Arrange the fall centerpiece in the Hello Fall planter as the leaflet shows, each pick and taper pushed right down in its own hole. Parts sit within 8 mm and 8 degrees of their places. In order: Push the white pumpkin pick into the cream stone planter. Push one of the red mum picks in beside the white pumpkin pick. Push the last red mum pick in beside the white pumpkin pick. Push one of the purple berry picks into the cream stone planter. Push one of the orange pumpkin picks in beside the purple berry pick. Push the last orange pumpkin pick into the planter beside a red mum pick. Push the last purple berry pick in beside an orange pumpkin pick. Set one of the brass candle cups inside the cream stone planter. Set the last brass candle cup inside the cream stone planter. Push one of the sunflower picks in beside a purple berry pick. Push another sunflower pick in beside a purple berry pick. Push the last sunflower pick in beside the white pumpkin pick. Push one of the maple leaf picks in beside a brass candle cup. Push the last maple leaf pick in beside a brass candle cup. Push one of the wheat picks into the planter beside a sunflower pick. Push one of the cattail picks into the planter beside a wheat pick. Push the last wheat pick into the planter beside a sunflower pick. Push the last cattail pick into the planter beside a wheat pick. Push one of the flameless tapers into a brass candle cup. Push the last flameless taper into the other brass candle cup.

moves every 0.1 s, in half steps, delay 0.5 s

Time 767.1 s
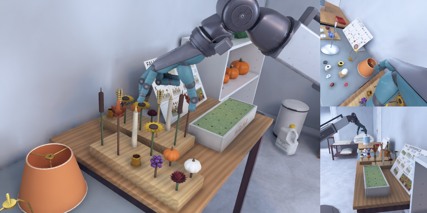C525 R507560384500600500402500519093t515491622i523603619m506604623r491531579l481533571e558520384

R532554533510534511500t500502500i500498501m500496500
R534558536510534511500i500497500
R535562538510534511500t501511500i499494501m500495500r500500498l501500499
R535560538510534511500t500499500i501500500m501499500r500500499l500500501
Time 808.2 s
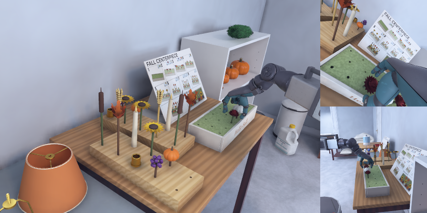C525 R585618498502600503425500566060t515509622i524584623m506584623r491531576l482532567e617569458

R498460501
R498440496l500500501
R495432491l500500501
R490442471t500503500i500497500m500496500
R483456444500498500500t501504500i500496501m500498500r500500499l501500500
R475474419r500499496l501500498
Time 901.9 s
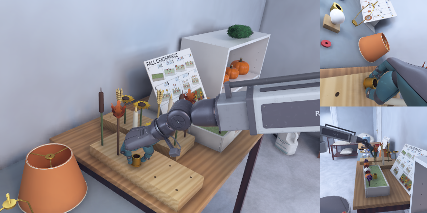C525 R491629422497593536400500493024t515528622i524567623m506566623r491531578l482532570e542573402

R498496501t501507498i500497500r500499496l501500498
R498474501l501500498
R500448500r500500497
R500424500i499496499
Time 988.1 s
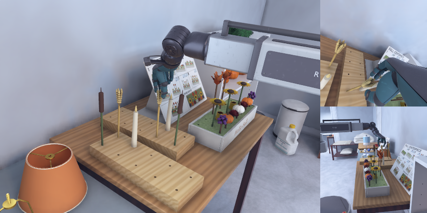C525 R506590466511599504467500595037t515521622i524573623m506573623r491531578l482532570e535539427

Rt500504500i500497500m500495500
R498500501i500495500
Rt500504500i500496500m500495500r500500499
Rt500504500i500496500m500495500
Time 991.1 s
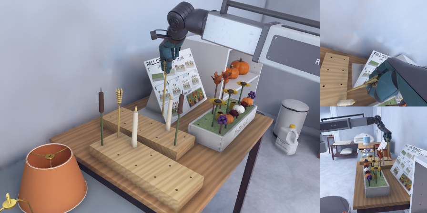C525 R515573493512599503473500596014t515533622i524563623m506560623r492531574l483532566e542524451

R583494509501506497500
R562508507
R546520506
R526534503
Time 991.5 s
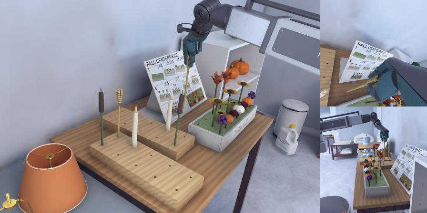C525 R535569499511599503477500597014t515533622i524563623m506560623r492531574l483532566e557522454

R509540500
R498528501
hold
R497500499
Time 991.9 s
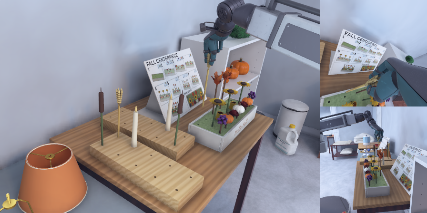C525 R555568502512599503480499598014t515533622i524563623m506560623r492531574l483532566e574522454

hold
hold
hold
hold
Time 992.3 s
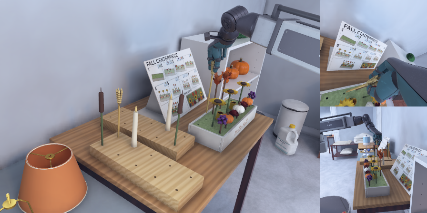C525 R557574502512599503480500598014t515533622i524563623m506560623r492531574l483532566e575526454

hold
R497500499
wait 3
R496510496
R496520493
R498522492
R497520495
R499518498
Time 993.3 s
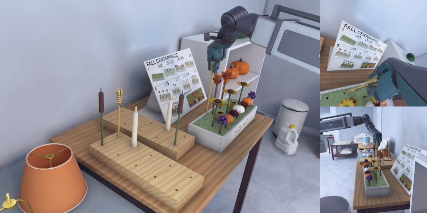C525 R557574502512599503480500598014t515533622i524563623m506560623r492531574l483532566e575526453

R501518502
R500516504
R500516504
hold
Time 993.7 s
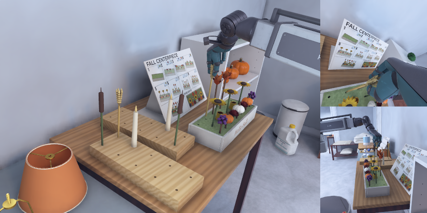C525 R557578500512599503480499598014t515533622i524563623m506560623r492531574l483532566e575530452

hold
hold
hold
hold
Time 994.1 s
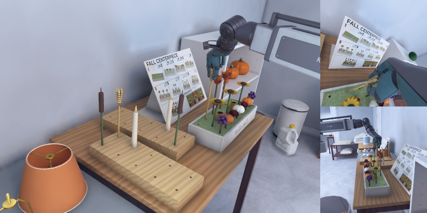C525 R557582501512599503480500598014t515533622i524563623m506560623r492531574l483532566e575533453

R496516500
R496530500
R496536500
R496532500
R496520502
hold
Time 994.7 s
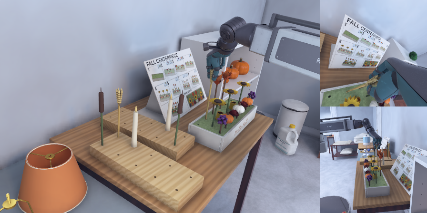C525 R558582501512599503480499598014t515533622i524563623m506560623r492531574l483532566e575534453

hold
R497502499
hold
hold
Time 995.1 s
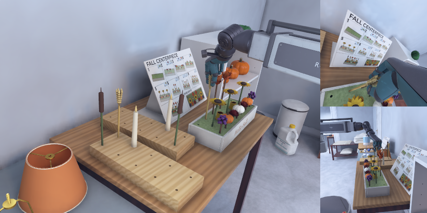C525 R557589501512599503480500598014t515533622i524563623m506560623r492531574l483532566e575538453

Rt499502500
Rt500501500m500499500
Rt500499500i500501500m500501500r500499500
Rr500499500
Rt500499500i500502500m500501500r500501500
Rt500499500m500502500r500501500
Rt500497500i500503500m500503500
Rt500493500i500507500m500508500r500500501l500500501
Rt500491500i500510500m500510500r500500502l500500502
Rt500494500i500508500l500501502
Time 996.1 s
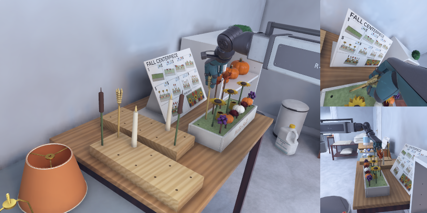C525 R557590501512599503480500598016t515532622i524564623m506561623r492531575l483532566e575539453

Rr499500502l500501502
Rl500501502
hold
hold
Rl500500501
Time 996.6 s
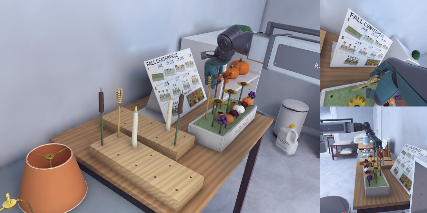C525 R557590501512599503480500598034t515524622i524574624m507571623r492531576l482532568e575539453

hold
Rl500500501
Rl500500501
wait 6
R498476501
R498452501
R496440497
R494442492t500502500i500494499m500498500
R481448476498502501500i500493499
R467456456499506503500t500503500i500494499r500500497l501500499
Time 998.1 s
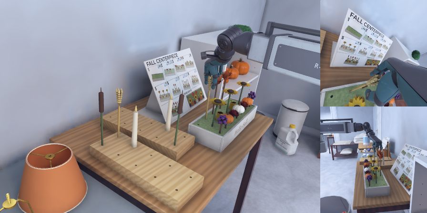C525 R557588501512599503480500598036t515523622i524575624m507573623r491531578l482532570e575538453

R450470438500512504500i500499500m500498500r500500499l500500501
R441478424499514507500t500502500i500499500r500500499l501500500
R437484420497514508500t500501500i500501500r500500501l500500502
R436486418497514508500
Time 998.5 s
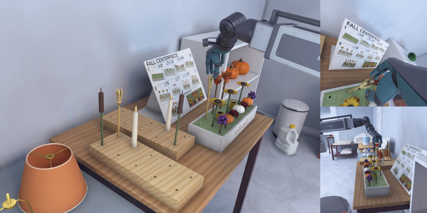C525 R555576499512599503481500598032t515524622i524570623m506571623r491531578l482532570e574528451

R436490418498514505500
R438492417498514505500r500500499
R439494419497516508500
R441500423498518510500
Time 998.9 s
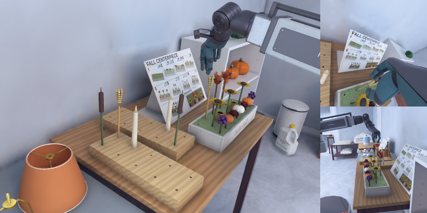C525 R544570484507600502490499599028t515526622i524568623m506569623r491531578l482532569e565524439

R450512438
R461524455
R478534475
R491538491
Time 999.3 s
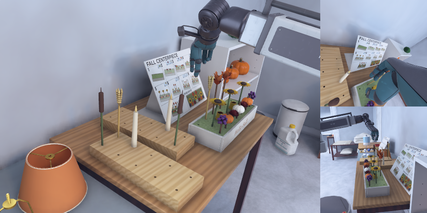C525 R533568468503600501499499600028t515526622i524569623m506569623r491531579l482532570e557522428

R497526499498500501500
hold
hold
hold
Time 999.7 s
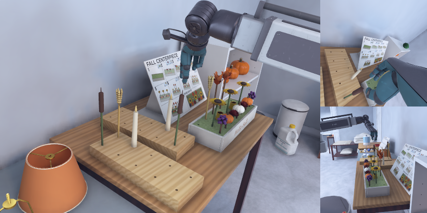C525 R524571456500600501506499600028t515526622i524569623m506569623r491531578l482532570e548524417

hold
R499522498
R501544497
R499558498
R497556499t500502500i500498500m500498500
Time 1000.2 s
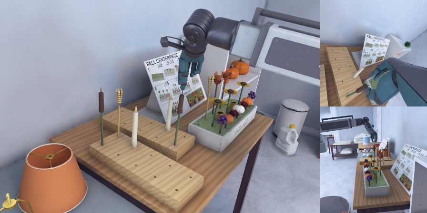C525 R523576456500600500506500600028t515526622i524569623m506569623r491531578l482532570e548528416

R498550501m500499500
R500540500t500504499i499498499m500498499r500499497l501500498
R498524501t500501500i500499500m500499500r500500499l501501500
R498508501t500503499i500498500m500498500r500500498l501500499
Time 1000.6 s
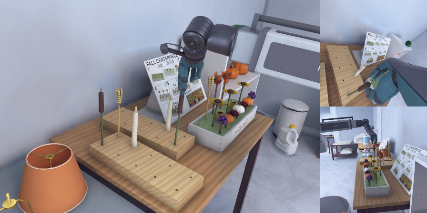C525 R524581455500600500506500600028t515526622i524569623m506569623r491531578l482532570e548531416

Rr500500497l501500499
Rt500500501i500499500r500500501l500500502
Rt500502501i500497500m500497500r500500501
Rt500503501i500496500m500495500
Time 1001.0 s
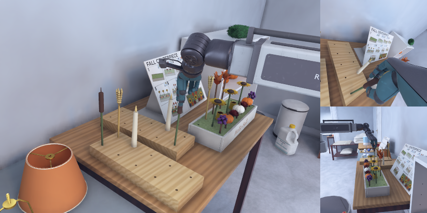C525 R524592455500600500506500600023t515529622i523567623m506567622r491531577l482532569e548541415

Rt500505500i500495499
Rt500505500i500495499m500495500
Rt500505499m500495500
Rt500500499i500499500m499500500
Rt500504498i500503500m500499499l501501500
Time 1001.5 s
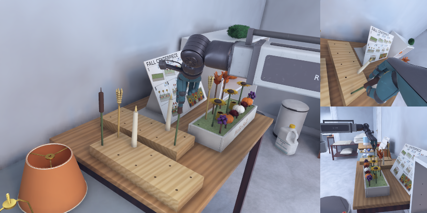C525 R524591455500600500506500600018t515531622i524564623m506564623r491531578l482532570e548541415

Rm500498499r500499497l501500498
Rr500499496l501500497
Rr500499496l501499497
Rr500499496
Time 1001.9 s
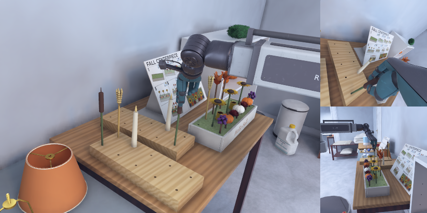C525 R524591455500600500506500600010t515534623i524560622m506560623r491531578l482532571e548541415

Rl501500499
R498496501
R498476501
R499454503
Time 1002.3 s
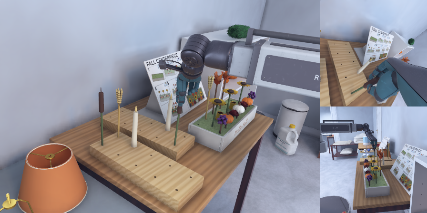C525 R524591455500600500506500600011t516535622i524563622m506560623r491530575l482531567e548541415

R502440504
R507438510
R522440529500498500500
R537448551499494498500
R550454569499492498500
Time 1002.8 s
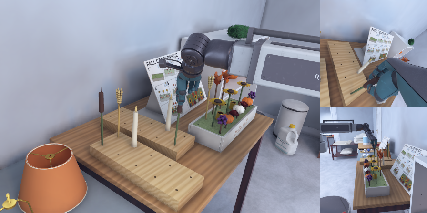C525 R524588455500600500506500600011t516535622i524563622m506560623r491530574l482531566e548536416

R557462577500490500500
R561466581500490500500
R559470580502490499500
R551478570502492499500
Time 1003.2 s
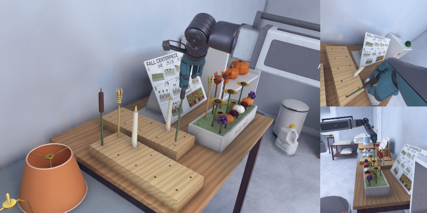C525 R527575459500600500505500600011t516535622i524563622m506561623r491530574l482531566e552526420

R542488557502492499500
R534504545
R524518535
R512532519
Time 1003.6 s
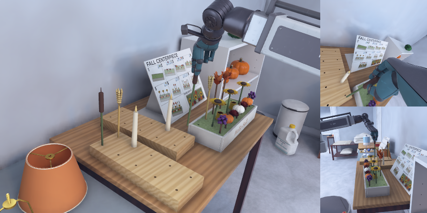C525 R539567475500600499498501600011t516535622i524563622m506561623r491530574l482531566e564520434

R504538507
R498524501
R497510499
hold
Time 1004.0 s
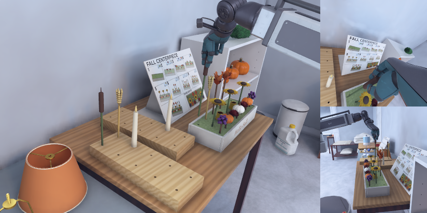C525 R548566487500600499493501600011t516535622i524563622m506561623r491530574l482531566e571520442

hold
hold
R498508505
R498516510
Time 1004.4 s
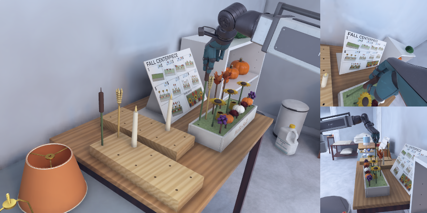C525 R549571488500600499493501600011t516535622i524563622m506561623r491530574l482531566e571524443

R499520512
R500520509
R500518504
R500514504
R500514504
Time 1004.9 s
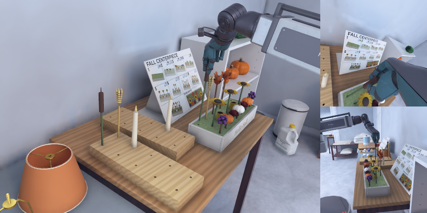C525 R549572489500600500493500600011t516535622i524563622m506561623r491530574l482531566e571525443

R499516503
hold
R500504500
hold
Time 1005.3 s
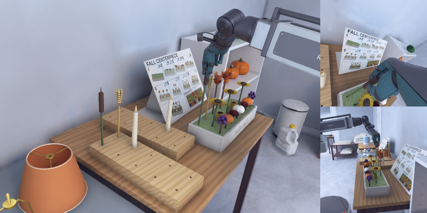C525 R549576490500600500493500600011t516535622i524563622m506561623r491530574l482531566e571528444

hold
hold
R495506491
R494514483
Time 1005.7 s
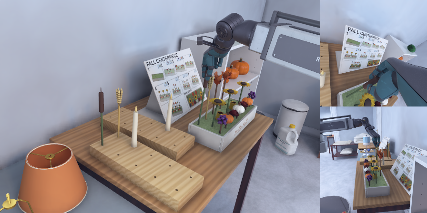C525 R550579491500600500493500600011t516535622i524563622m506561623r491530574l482531566e572530445

R494522483
R495524487
R496526493
R496524497
R497516499
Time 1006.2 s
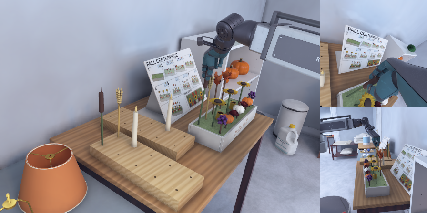C525 R550580490500600500493500600011t516535622i524563622m506561623r491530574l482531566e572532443

hold
hold
hold
Rt500501500m500498499
